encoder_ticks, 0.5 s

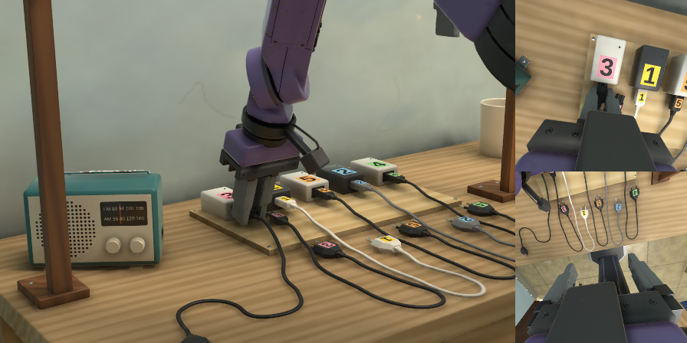R joints 133 20 78 107 99 101 -131, 358 9 292, 0 0 -100, 0 -100 0, 94. L joints 125 -2 11 89 -28 -23 43, 610 166 29, 34 0 -94, 2 -100 0, 17. Torso joints 695. Camera -326 769 393, 80 -53 -27, -55 -83 -1
3562,2273,2938,3263,3172,3192,562,94,3471,2029,2177,3060,1733,1791,2539,17,695

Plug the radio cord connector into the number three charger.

3558,2271,2934,3256,3171,3192,556,94,3441,2037,2185,3006,1741,1761,2529,0,695
